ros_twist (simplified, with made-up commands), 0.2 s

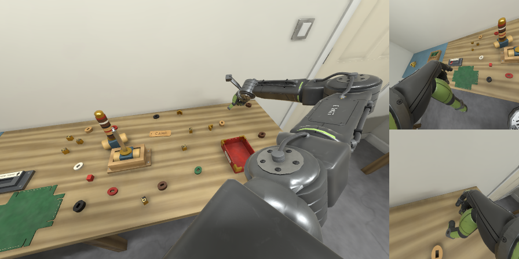R 376 -689 75, 38 9 -92, 18 -98 -2, 27, tips 16 18 106, 16 76 108, 6 43 74, -10 40 66, -21 39 60. L 426 174 321, 0 0 -100, -100 0 0, 72, tips 15 12 123, 15 -106 124, 6 -44 74, -10 -40 66, -21 -39 59. Base. Head -48 45. Camera 76 -62 554, 48 -52 -71, -74 -68 0

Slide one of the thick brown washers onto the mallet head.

right_twist: {linear: {x: -0.048, y: -0.229, z: -0.031}, angular: {x: -0.03, y: 0.01, z: -0.38}}
right_gripper: {position: 0.027}
right_thumb: {thumb_x: 0.000, thumb_y: 0.000, thumb_z: 0.000}
right_index: {index_x: 0.000, index_y: 0.000, index_z: 0.000}
right_middle: {middle_x: 0.000, middle_y: 0.000, middle_z: 0.000}
right_ring: {ring_x: 0.000, ring_y: 0.000, ring_z: 0.000}
right_little: {little_x: 0.000, little_y: 0.000, little_z: 0.000}
left_twist: {linear: {x: 0.000, y: 0.000, z: 0.000}, angular: {x: 0.00, y: 0.00, z: 0.00}}
left_gripper: {position: 0.072}
left_thumb: {thumb_x: 0.000, thumb_y: 0.000, thumb_z: 0.000}
left_index: {index_x: 0.000, index_y: 0.000, index_z: 0.000}
left_middle: {middle_x: 0.000, middle_y: 0.000, middle_z: 0.000}
left_ring: {ring_x: 0.000, ring_y: 0.000, ring_z: 0.000}
left_little: {little_x: 0.000, little_y: 0.000, little_z: 0.000}
cmd_vel: {linear: {x: 0.000, y: 0.000}, angular: {z: 0.00}}
head: {pan: 0.00, tilt: 0.00}
